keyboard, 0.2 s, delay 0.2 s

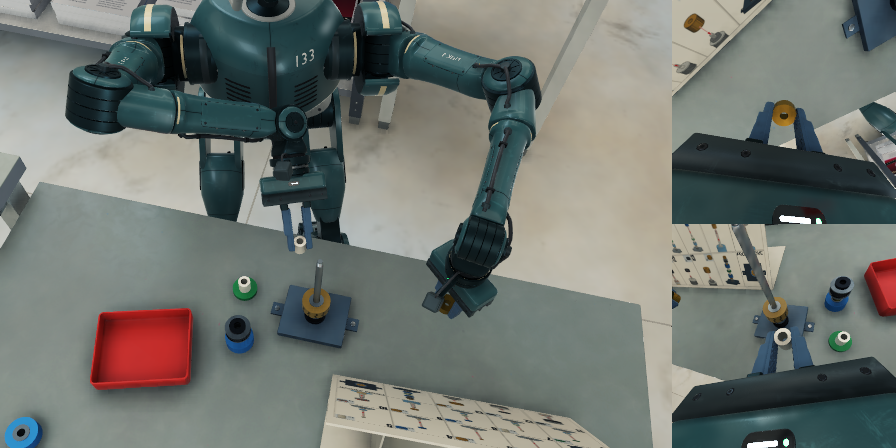R -2 911 536, 15 63 -76, -98 1 -19, 20. L 254 922 434, 0 100 1, -55 -1 84, 29. Base. Camera 1037, 6 84 53, 100 -7 0

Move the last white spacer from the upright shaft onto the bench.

R> a4 f38 w9 x7 L> x9
